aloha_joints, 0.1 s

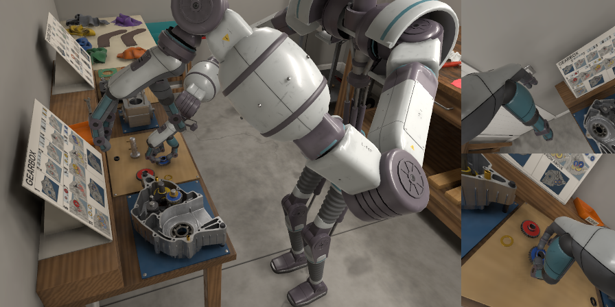R joints 44 50 -63 106 23 -62 60, 630 -224 19, -1 -1 -100, 100 0 -1, 11, tips 24 35 134, 28 78 135, 9 56 78. L joints 75 46 -36 101 54 -100 33, 730 302 521, 0 0 -100, -100 0 0, 119, tips 22 14 152, 30 -130 154, 6 -130 154. Torso joints 568. Base. Camera 773 870 895, -29 -74 -61, -94 35 3
[1.311, 0.795, -0.630, 1.755, 0.949, -1.740, 0.577, 1.00, 0.022, 0.014, 0.152, 0.030, -0.130, 0.154, 0.006, -0.130, 0.154, 0.763, 0.879, -1.103, 1.854, 0.409, -1.074, 1.050, 0.10, 0.024, 0.035, 0.134, 0.028, 0.078, 0.135, 0.009, 0.056, 0.078, 0.568, 0.000, 0.000, 0.000]

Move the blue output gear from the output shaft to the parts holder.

[1.311, 0.796, -0.630, 1.756, 0.949, -1.740, 0.578, 1.00, 0.022, 0.014, 0.152, 0.030, -0.130, 0.154, 0.006, -0.130, 0.154, 0.763, 0.874, -1.106, 1.848, 0.412, -1.079, 1.045, 0.00, 0.026, 0.052, 0.126, 0.029, 0.063, 0.127, 0.009, 0.056, 0.079, 0.568, 0.000, 0.000, 0.000]
